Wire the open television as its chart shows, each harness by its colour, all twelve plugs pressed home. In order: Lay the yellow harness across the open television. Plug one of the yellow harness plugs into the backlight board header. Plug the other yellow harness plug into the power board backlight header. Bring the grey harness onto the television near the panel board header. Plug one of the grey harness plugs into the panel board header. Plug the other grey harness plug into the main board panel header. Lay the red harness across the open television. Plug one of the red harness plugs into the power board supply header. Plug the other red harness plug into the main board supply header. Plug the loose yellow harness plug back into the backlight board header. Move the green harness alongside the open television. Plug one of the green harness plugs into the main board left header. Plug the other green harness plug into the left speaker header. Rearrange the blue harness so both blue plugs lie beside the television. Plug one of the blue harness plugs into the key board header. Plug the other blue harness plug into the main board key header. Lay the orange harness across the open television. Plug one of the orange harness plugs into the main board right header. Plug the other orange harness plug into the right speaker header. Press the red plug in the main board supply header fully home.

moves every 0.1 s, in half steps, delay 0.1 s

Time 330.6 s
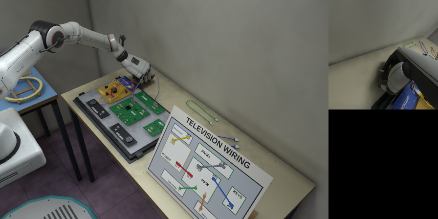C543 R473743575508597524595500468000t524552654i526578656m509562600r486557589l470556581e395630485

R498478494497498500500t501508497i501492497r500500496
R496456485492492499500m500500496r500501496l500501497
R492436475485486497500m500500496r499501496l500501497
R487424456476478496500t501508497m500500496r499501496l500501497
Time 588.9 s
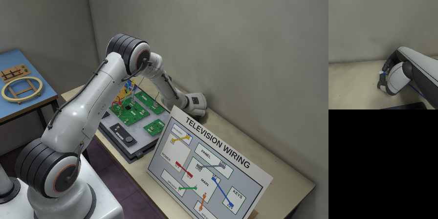C543 R532744520487585552597500525001t525549654i526581656m509562602r486557591l470556582e475610422

Rt500504499i501496499m500500495r499500496l501501496
Rt500505498i501495498r499500496
Rt500506498i501494497m500500496r500501496l500501497
Rt500507498i501493497m500500496r500501496l500501497
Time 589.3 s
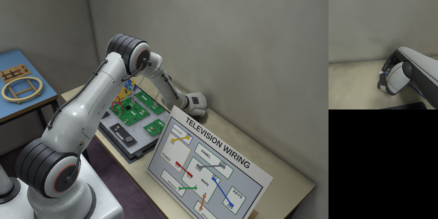C543 R532744520487585552597500525001t525549654i526581657m509561597r486557586l470557578e475610421

R500494497m500500496r500501496l500501497
R499490498m500501496r500501496l500501497
R492480494t501504498i501495498m500501497l500501497
R481468490t500503499i500497499m500502498r499502499l500500499
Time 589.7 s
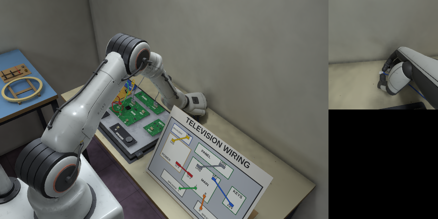C543 R532743520487585552597500525001t524549655i526581657m509562591r486559581l469559574e474608421

R465462483m500501502r499501502l501499501
R447460474i500496498m500500503l501499503
R431464461t501504498
R422470453498498501500i501495497l501500500
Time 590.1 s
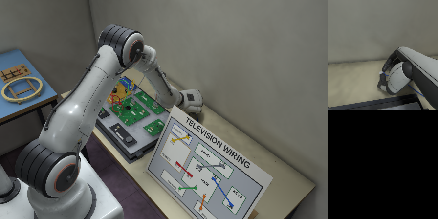C543 R524736516487585552597499525001t524549655i526581657m509563592r486559582l469558574e470601419

R414478444498496501500t501505498m500501499r500501498l500501499
R415486439500494500500m500501497l500501498
R418494433498492501500i501495497r500501497
R419498435500490503500m500500498r500501498l500500499
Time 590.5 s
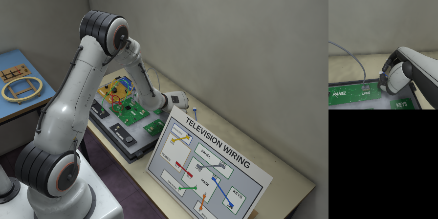C543 R504731503487585551596499527002t524549655i526580657m509564591r486560581l469559574e459587413

R419498448500486503500
R422496469500482503500
R428496495500478503500
R437498519500476503500
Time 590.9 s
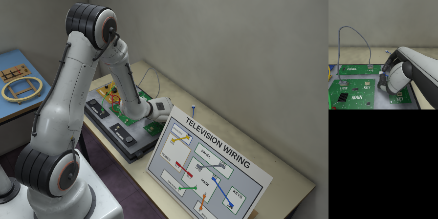C543 R487731494481585549593499537002t524549655i526580657m509564590r486561580l468559573e454583411

R452500530500480503500
R465504532498484501500
R477506525500490500500
R487506516501494502500
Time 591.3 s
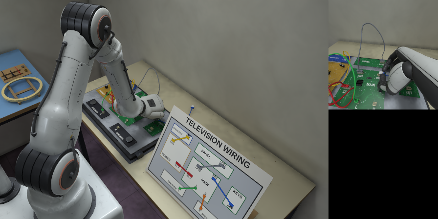C543 R477732500474585546587500549002t524549655i526580657m509564590r486561580l468559573e452585414

R495504504501498502500i501496498l501500499
Rt501505498
Rt500503498i500498499m500500501r500500501l501500501
Rm500499503r500499503l501499503
